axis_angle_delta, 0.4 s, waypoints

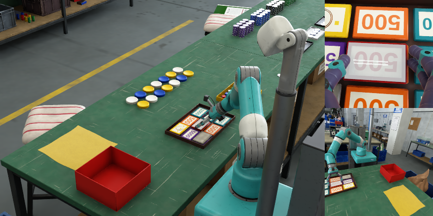R 459 -351 846, 67 6 -74, 9 -100 0, 74, tips 0 -45 122, 10 44 124, -10 44 123. Camera -377 1201 1973, 48 -71 -52, -82 -57 2

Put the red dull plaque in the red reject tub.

position: 0.0 0.0 -0.1; gripper: 7.0; thumb: 0.0 0.3 0.0; index: 0.0 -0.5 0.0; middle: 0.0 -0.2 0.0
